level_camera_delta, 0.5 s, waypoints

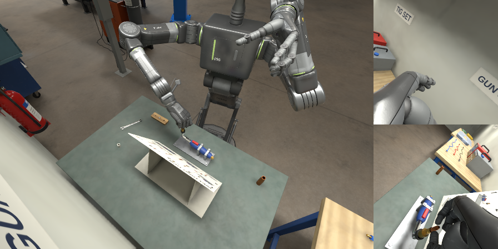R -12 694 546, -1 100 0, 83 1 -56, 5, tips 18 32 106, 18 62 108, 7 43 74, -10 40 66, -21 39 60. L 169 218 393, -83 31 -46, -47 4 88, 96, tips 15 12 123, 21 -106 124, 4 -106 125, -13 -107 122, -28 -104 102. Base. Camera 878, 1 79 62, 100 -1 0

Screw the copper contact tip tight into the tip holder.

R502501502500383500501t500500500i500500500m500500500r500500500l500500500 L500501499t500500500 B500500500
